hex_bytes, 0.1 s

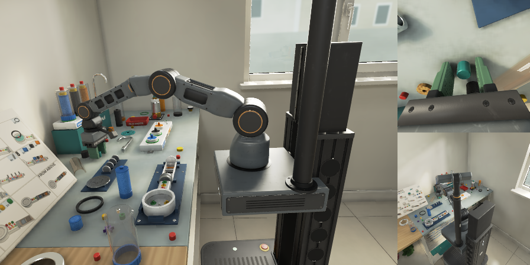R -438 410 908, -1 100 0, -21 0 -98, 40. Base. Camera 427, -1 35 94, 100 4 0

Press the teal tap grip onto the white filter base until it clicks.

800800800800800800FFF800800800
